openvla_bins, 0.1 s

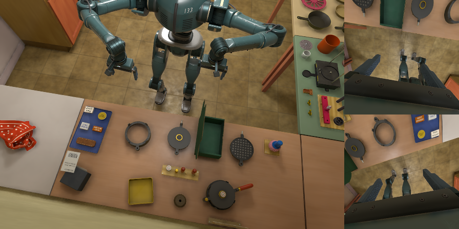R -238 -198 1097, -3 38 92, -97 -24 7, 110. L 191 -202 1112, -3 38 92, -97 -24 7, 110. Base. Camera 1335, 3 -38 -92

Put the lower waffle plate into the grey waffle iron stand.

128 128 128 128 128 128 255 128 128 128 128 128 128 255 130 135 128
